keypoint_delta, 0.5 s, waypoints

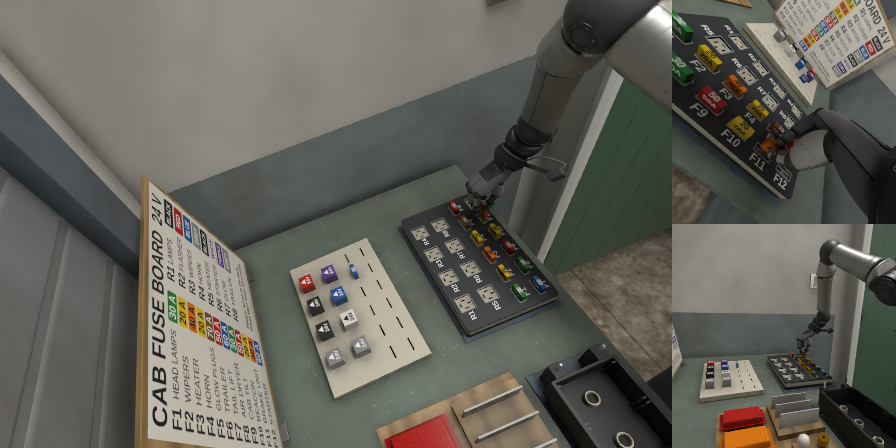R 197 671 541, 0 100 -1, -96 0 -28, 0, tips 13 30 104, 13 47 106, 6 38 53, -8 36 47. Base. Camera 737, -15 77 63, 98 19 0

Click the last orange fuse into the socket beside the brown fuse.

R500500501t501509497i501492497m500500501r500500501 B500500500
